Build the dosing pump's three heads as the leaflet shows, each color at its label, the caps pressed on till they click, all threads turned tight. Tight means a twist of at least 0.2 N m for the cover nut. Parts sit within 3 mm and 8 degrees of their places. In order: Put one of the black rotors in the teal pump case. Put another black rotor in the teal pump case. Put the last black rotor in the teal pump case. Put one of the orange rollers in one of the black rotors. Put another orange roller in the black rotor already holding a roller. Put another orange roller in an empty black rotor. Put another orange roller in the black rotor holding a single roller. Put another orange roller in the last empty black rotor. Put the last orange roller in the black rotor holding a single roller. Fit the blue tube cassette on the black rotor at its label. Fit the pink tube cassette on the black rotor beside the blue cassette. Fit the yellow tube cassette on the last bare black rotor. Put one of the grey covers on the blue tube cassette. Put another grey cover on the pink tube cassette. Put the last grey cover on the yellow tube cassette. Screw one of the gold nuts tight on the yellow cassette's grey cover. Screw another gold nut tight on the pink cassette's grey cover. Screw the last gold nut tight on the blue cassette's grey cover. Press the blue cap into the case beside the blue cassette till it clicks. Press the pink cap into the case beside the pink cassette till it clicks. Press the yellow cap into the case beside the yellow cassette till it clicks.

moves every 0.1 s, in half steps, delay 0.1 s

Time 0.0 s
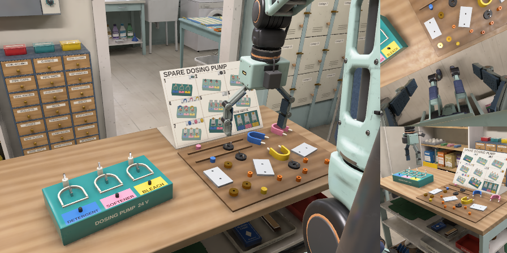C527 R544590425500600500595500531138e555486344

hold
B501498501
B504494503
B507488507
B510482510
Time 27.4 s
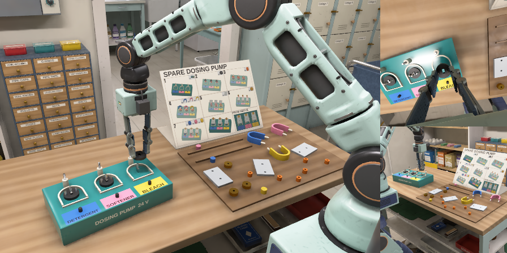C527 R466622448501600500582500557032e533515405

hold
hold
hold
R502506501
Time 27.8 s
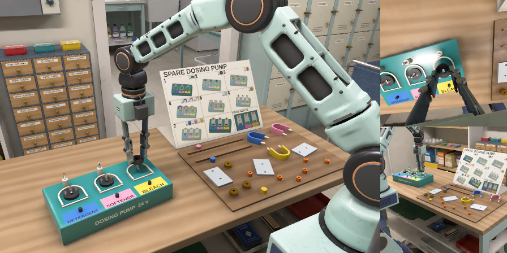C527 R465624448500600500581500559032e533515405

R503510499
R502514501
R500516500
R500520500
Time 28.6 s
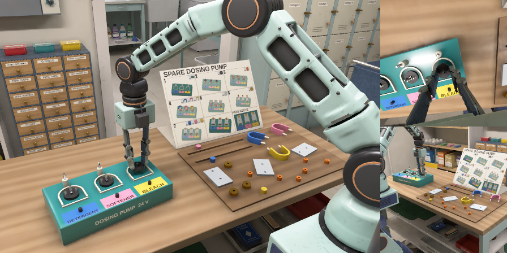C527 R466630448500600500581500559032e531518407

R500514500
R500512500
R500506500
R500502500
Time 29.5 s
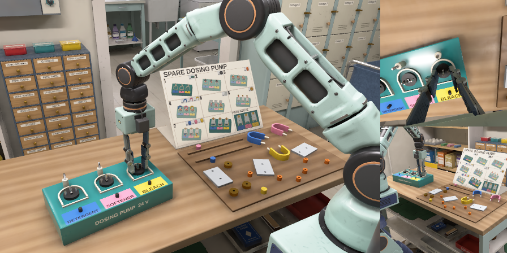C527 R466633448500600500581500559039e530519407

hold
hold
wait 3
R503472499
R508444501500498500488
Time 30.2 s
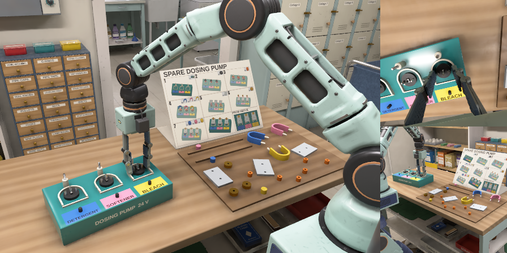C527 R466631448500600500581500559045e531518407

R542430508500492500500
R580438514501484498500
R609466522500478500500
R623496523500474500500
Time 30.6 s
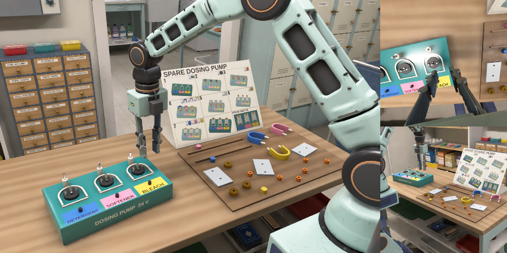C527 R481619451499600501574500567033e543507404

R627516524499472497500
R626520521499472497500
R625522523498470499500
R629522525500470500500
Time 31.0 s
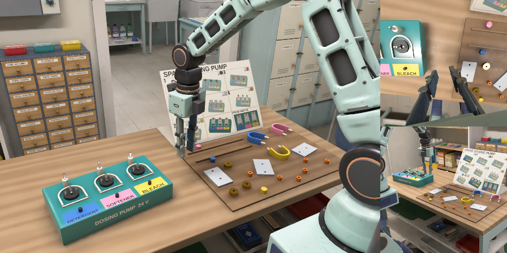C527 R509623456500600500558500581033e558500406

R627522524501470498500
R624524521501470498500
R625526523501470498500
R621530522501472498500
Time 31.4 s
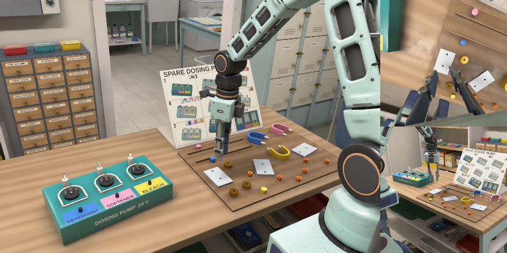C527 R536628461499600500538500592033e570497407

R604540518501476498500
R580548514501478498500
R550548508499484497500
R523540506500490500500
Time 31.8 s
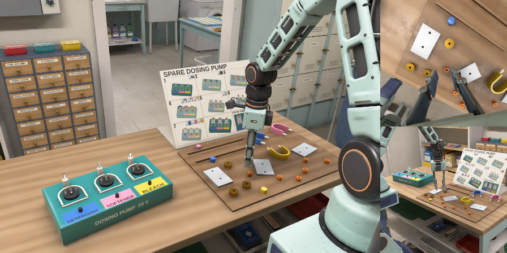C527 R554638464500600500523500597033e577500414

R508524503
hold
R498500499501500498500
hold
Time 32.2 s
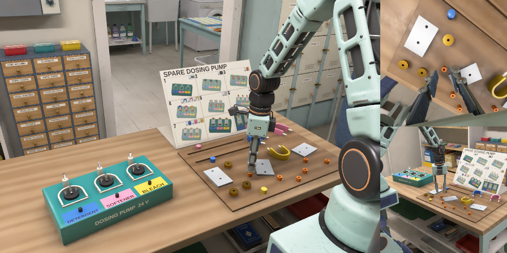C527 R555641465500600500521500598033e577501416

R500500500
R500502500
R502516501
R501532503
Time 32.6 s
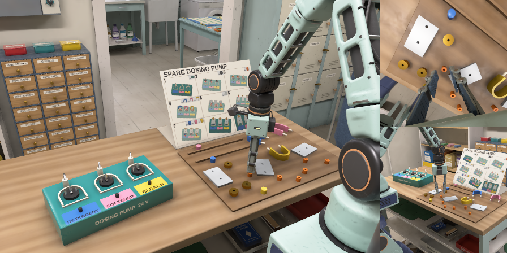C527 R555643465500600500521500598033e577502417

R501534503
R502526501
R502512501
R500504500
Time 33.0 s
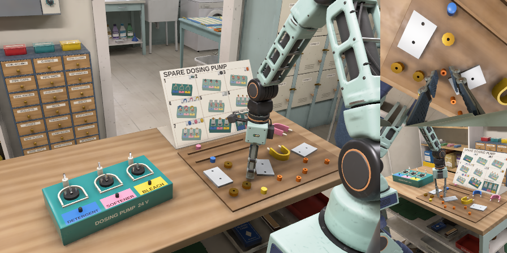C527 R555648465500600500521500598033e576505421

hold
R500500500500500500467
hold
hold
hold
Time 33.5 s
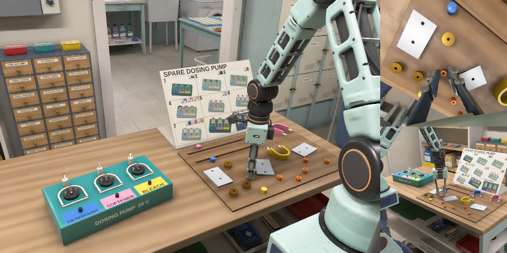C527 R555648465500600500521500598015e576505421

hold
hold
hold
hold
R498472499
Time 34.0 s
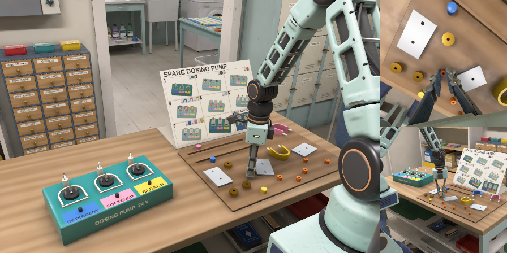C527 R555648465500600500521500598014e576505421

R494440498500498500500
R476412490500494500500
R451404481500488500500
R419422471498486499500
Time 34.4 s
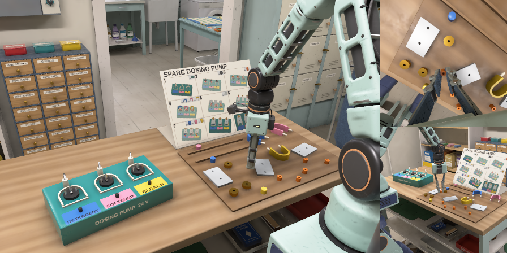C527 R552634464500600501518499598014e577497409

R395448462498484499500
R379468459498482499500
R378482455498480499500
R376488456499480502500
